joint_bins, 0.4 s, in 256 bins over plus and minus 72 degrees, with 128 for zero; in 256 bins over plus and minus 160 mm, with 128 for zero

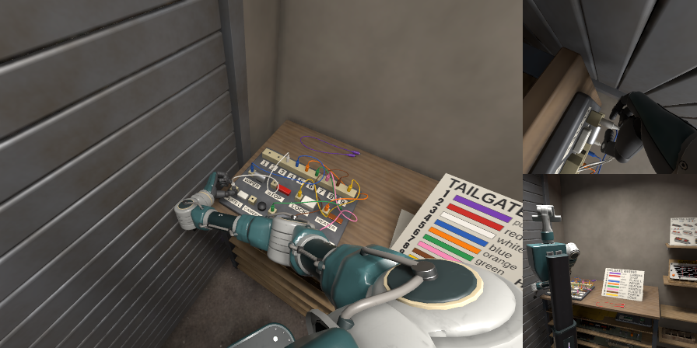R joints 35 4 -60 55 -39 -89 27, 599 -149 917, 0 -94 -35, 100 2 -4, 9, tips 15 29 105, 18 63 107, 7 44 64, -10 43 57, -22 41 51. Torso joints 879. Base. Head -25 52. Camera 122 -34 1594, 56 -26 -79, -42 -91 0

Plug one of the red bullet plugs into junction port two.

126 135 132 154 129 111 117 31 129 129 128 128 128 128 127 128 133 128 127 133 128 127 132 128 128 128 128 128 128
